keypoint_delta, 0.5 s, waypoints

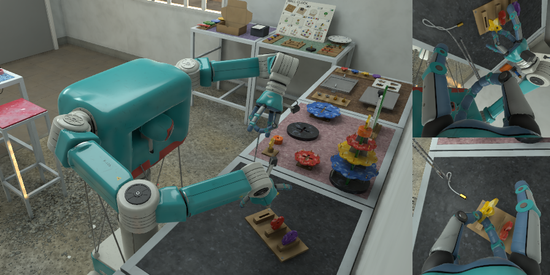R 203 712 805, 30 76 57, 30 49 -82, 0, tips 0 -7 122, 77 0 122, 0 7 123, -76 0 122. L 182 553 924, -32 84 -43, 80 0 -60, 0, tips 0 4 113, 76 0 122, 0 -6 113, -75 0 122. Base. Camera 817, 2 53 85, 100 -3 0

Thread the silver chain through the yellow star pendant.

R508524482506451539499455552t500513491i501500500m500478484r500500500 L504490495504500498497500503t500492493i500500500m500512491r499500500 B499500500
